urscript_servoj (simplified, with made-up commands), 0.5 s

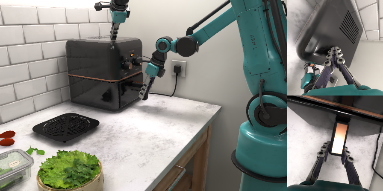R joints -19 28 128 -2 68 6, 617 13 74, 37 9 -92, 23 -97 0, 32. L joints 0 21 89 23 55 54, 733 96 341, 58 -32 -75, 66 -36 66, 0. Torso joints 113. Camera -86 844 429, 61 -72 -32, -76 -65 1
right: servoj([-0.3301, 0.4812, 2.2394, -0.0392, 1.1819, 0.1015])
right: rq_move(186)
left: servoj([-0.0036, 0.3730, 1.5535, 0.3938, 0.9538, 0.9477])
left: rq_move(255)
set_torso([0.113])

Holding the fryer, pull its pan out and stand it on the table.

right: servoj([-0.3426, 0.3510, 2.3144, -0.0440, 1.1847, 0.1148])
right: rq_move(207)
left: servoj([-0.0066, 0.3864, 1.5690, 0.3804, 0.9623, 0.9562])
